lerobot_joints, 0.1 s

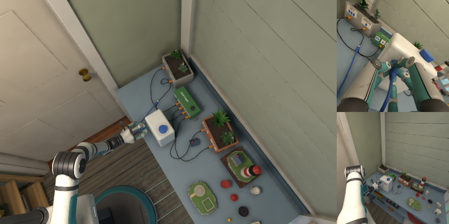R joints -68 70 96 57 -69 96, 481 505 167, 95 23 -22, 16 -94 -30, 10, tips 0 -12 145, 15 -5 143, 5 13 146, -7 10 143, -10 -5 144. Torso joints 874. Base. Camera 555 113 1474, 7 32 -95, 95 -31 -4
{"j1.pos": -67.6, "j2.pos": 69.6, "j3.pos": 96.3, "j4.pos": 57.2, "j5.pos": -69.3, "j6.pos": 96.1, "grip.pos": 6, "thumb_x.pos": 0.0, "thumb_y.pos": -12.3, "thumb_z.pos": 144.9, "index_x.pos": 15.1, "index_y.pos": -5.1, "index_z.pos": 143.0, "middle_x.pos": 5.3, "middle_y.pos": 13.3, "middle_z.pos": 145.6, "ring_x.pos": -7.2, "ring_y.pos": 10.1, "ring_z.pos": 142.8, "little_x.pos": -9.6, "little_y.pos": -4.7, "little_z.pos": 143.6, "t1.pos": 874.0, "forward.pos": 0.0, "left.pos": 0.0, "turn_left.pos": 0.0}

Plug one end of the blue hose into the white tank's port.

{"j1.pos": -67.3, "j2.pos": 69.6, "j3.pos": 96.3, "j4.pos": 56.7, "j5.pos": -69.0, "j6.pos": 96.1, "grip.pos": 9, "thumb_x.pos": 0.0, "thumb_y.pos": 9.8, "thumb_z.pos": 129.6, "index_x.pos": -10.7, "index_y.pos": 3.6, "index_z.pos": 123.2, "middle_x.pos": -11.7, "middle_y.pos": -16.8, "middle_z.pos": 118.7, "ring_x.pos": 8.2, "ring_y.pos": -10.3, "ring_z.pos": 123.4, "little_x.pos": 17.1, "little_y.pos": 6.0, "little_z.pos": 120.8, "t1.pos": 874.0, "forward.pos": 0.0, "left.pos": -0.2, "turn_left.pos": 0.0}
